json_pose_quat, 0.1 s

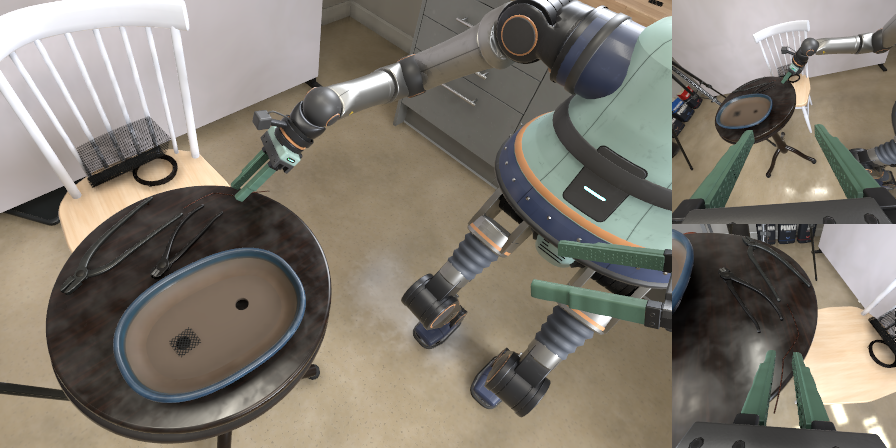R 480 -472 19, 66 -24 -71, -33 -94 0, 22. L 382 37 274, 20 -83 -52, -98 -11 -19, 80. Camera 754 40 655, -45 -41 -79, -75 66 8
{"right": {"position": [0.480, -0.472, 0.019], "rotation": [0.065, 0.911, -0.157, 0.376], "gripper": 0.022}, "left": {"position": [0.382, 0.037, 0.274], "rotation": [0.258, 0.619, -0.616, 0.414], "gripper": 0.080}}

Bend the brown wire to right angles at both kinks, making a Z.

{"right": {"position": [0.479, -0.471, 0.014]}}
